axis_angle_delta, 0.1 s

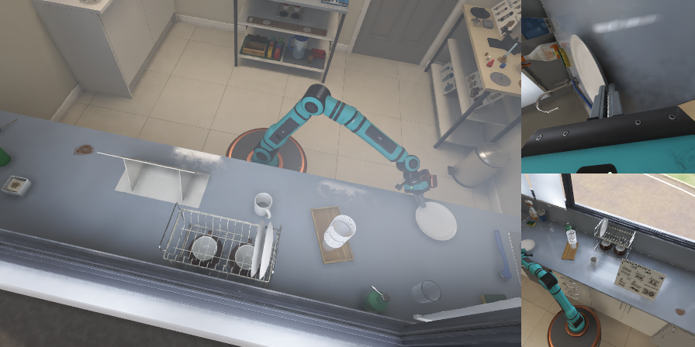R 349 860 19, 60 59 -53, -38 -37 -85, 5. Base. Camera 1196 179 1329, -51 -9 -86, -27 96 6

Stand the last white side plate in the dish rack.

position: 0.0 -0.1 0.2; rotation: 0.93 -0.38 -0.03 0.1; gripper: 0.0
base: 0.0 0.0 0.0
